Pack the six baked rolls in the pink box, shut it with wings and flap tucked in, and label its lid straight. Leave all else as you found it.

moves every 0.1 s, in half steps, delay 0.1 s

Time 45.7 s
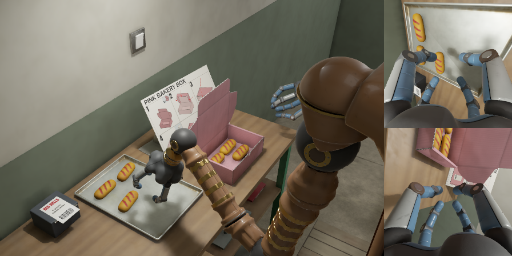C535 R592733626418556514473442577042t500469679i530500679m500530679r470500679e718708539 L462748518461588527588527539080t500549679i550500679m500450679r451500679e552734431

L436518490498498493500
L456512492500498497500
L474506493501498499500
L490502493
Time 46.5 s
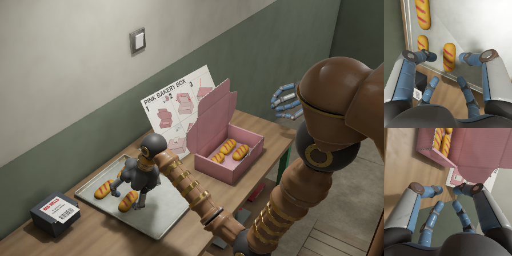C535 R592733626418556514473442577042t500469679i530500679m500530679r470500679e718708539 L446753515466591524589523541080t500549679i550500679m500450679r451500679e542731435

L486514512485500481500
L479518514484500477500t500502500
L481520515483500474500
L481522512482500472500
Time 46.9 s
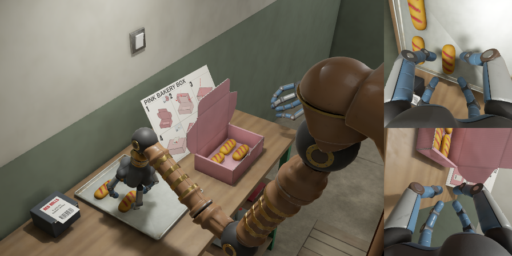C535 R592733626418556514473442577042t500469679i530500679m500530679r470500679e718708539 L444756518476596516591516539084t500552679i552500679m500449679r448500679e531727440

L483524509482502475500
L492530506487502482500
L497534503492500488500
L499534499495500490500
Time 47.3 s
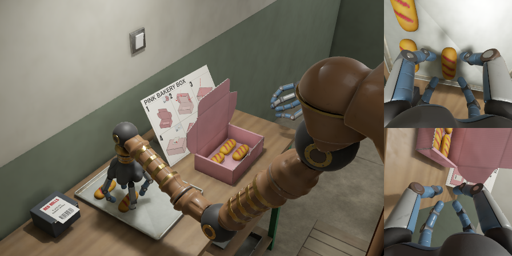C535 R591733626418556514473442577042t500469679i530500679m500530679r470500679e718708539 L441763520495600503593504537084t500552679i552500679m500448679r448500679e519719449

L500526497495500493500
L500514497
hold
Li501500500m500499500
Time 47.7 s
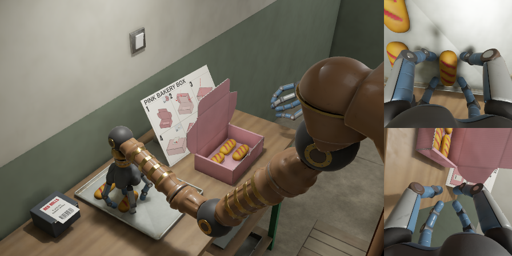C535 R592733626418556514473442577042t500469679i530500679m500530679r470500679e718708539 L441768520500600500593500537084t500552679i551500679m500449679r448500679e517717451

Lm500499500
Lt500497500i497500500m500503500r503500500
Lt500491500i492500500m500508500r508500500
Lt500488500i488500500m500512500r512500500
Lt500498500i498500500m500502500r502500500
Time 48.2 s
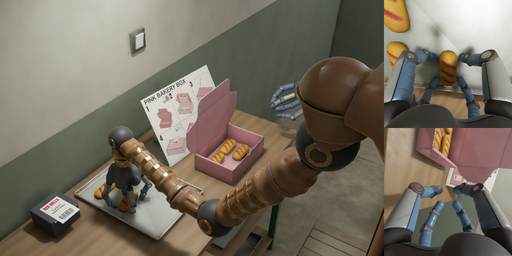C535 R592733626418556514473442577042t500469679i530500679m500530679r470500679e718708539 L441768520500600500593500537074t500546679i547500679m500453679r453500679e517717451

Lt500497499i495500499m500505499r505500499
Lt500496499i495500499m500505499r505500499
hold
hold
hold
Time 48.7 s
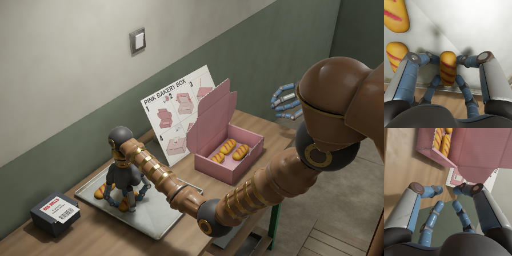C535 R592733626418556514473442577042t500469679i530500679m500530679r470500679e718708539 L441768520500600500593500537060t500540678i540500678m500460678r460500678e517717451

L504476496505500507500t500498500i498500500m500503500r502500500
L507450493509500514500
L511432491513500518500i497500499m500503499r503500499
L519426491515500522500t500498499i497500499r503500499
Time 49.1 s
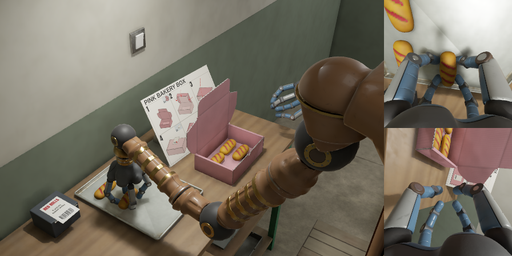C535 R591733626418556514473442577042t500469679i530500679m500530679r470500679e718708539 L441765520496600502593502537058t500539678i539500678m500462678r461500678e519720449

L538428494515500522500
L561436499515502522500m500502500
L584452501512504522500
L601468503509506519500t500499500
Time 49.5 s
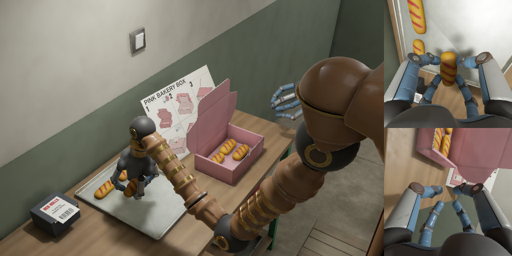C535 R592733626418556514473442577042t500469679i530500679m500530679r470500679e718708539 L449747519478596515591515538055t500537678i537500678m500463678r462500678e531726443

L609476506508506518500
L609478506508506518500
L608480507509506517500
L607482511508506515500m500501500r501500500
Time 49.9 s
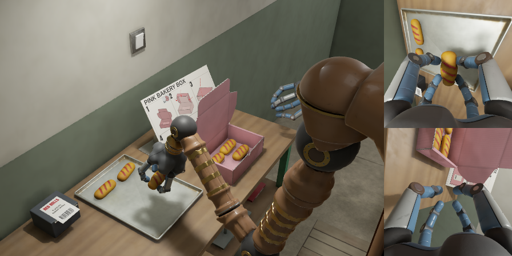C535 R592733626418556514473442577042t500469679i530500679m500530679r470500679e718708539 L472741521465591523590526535054t500537678i537500678m500464678r462500678e549733434

L606486521506506514500i499500500m500500499
L602490534503504511500m500499500
L597494546500504506500t500500501i500500501r500500501
L590498556497504503500
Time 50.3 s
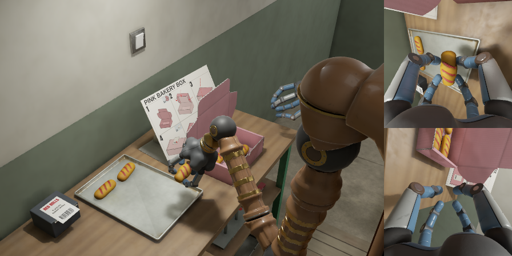C535 R592733626418556514473442577042t500469679i530500679m500530679r470500679e718708539 L495737527456585529588534533055t500537678i537500678m500463678r462500678e563735428

L580504566496504499500
L572508575493504496500m500501500
L567512581490504493500r502500499e452482575
L564514584490504490500e451476583
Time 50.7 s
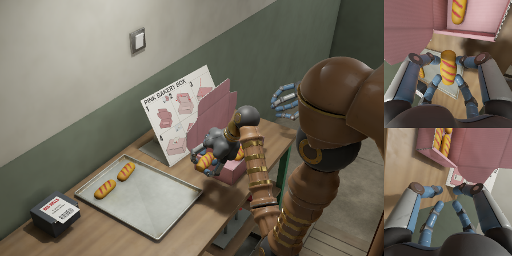C535 R592733626418556514473442577042t500469679i530500679m500530679r470500679e718708539 L514738542456586527589536529056t500538679i538500679m500462678r461500679e559734436

L560512583491504489500e458470587
L561512581491504489500r501500500e467466586
L554510572493502490500
L545508561494502492500
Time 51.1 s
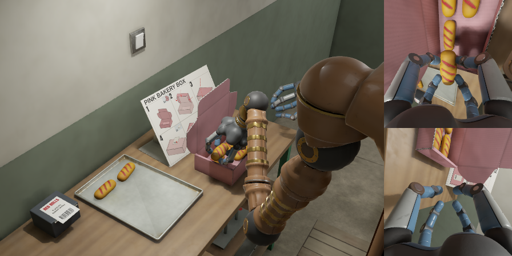C535 R592733626418556514473442577042t500469679i530500679m500530679r470500679e718708539 L528742561462590520591533525056t500538679i538500679m500463678r462500679e550728455

L533506544495504493500
L521502527
L509500511
hold
